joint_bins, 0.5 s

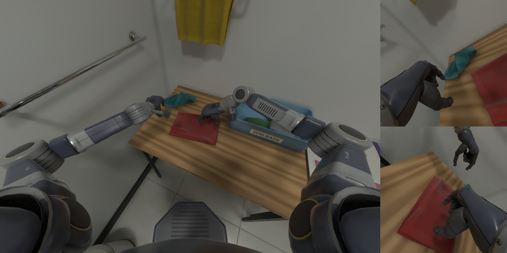R joints 40 75 -89 78 102 -58 -45, 534 -92 96, 0 4 -100, 27 96 4, 39, tips 15 9 124, 15 84 126, 6 43 74, -10 40 66, -22 40 59. L joints 49 69 -95 96 21 -48 60, 613 157 120, 36 -5 -93, -92 14 -36, 32, tips 15 -15 124, 15 -79 126, 6 -44 74, -10 -40 66, -22 -39 59. Torso joints 503. Base. Head 0 52. Camera 109 0 617, 61 0 -79, 0 -100 0

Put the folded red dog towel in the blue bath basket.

124 128 129 124 128 128 128 104 128 128 128 128 128 128 128 128 128 128 128 128 128 128 128 128 127 129 126 127 129 127 84 128 128 128 128 128 128 128 128 128 128 128 128 128 128 128 129 128 128 128 128 128
